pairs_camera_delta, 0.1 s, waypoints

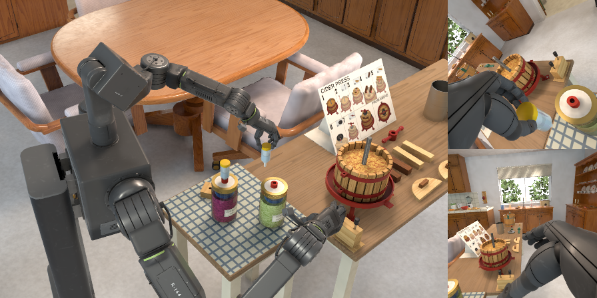R 245 165 1399, -9 -1 100, 91 -41 7, 81, tips 13 -10 103, 18 89 104, 3 90 105, -11 90 102, -24 88 86. L 143 -11 1828, 2 78 63, -100 6 -5, 27, tips 13 -21 104, 18 -59 105, 3 -60 105, -10 -53 102, -23 -55 92. Base. Camera 1441, 1 -78 -63

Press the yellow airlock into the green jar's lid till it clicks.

R: position x=+0 y=+0 z=+0 rotation rx=+0.0 ry=+0.0 rz=-0.1 | L: position x=+30 y=+42 z=-44 rotation rx=+0.0 ry=+0.3 rz=-0.1 grip=-15 thumb thumb_x=+2 thumb_y=-21 thumb_z=-6 index index_x=-1 index_y=+14 index_z=-4 middle middle_x=+1 middle_y=+9 middle_z=-3 little little_x=+0 little_y=-1 little_z=+0 | base forward=+0 left=+0 turn_left=+0.0
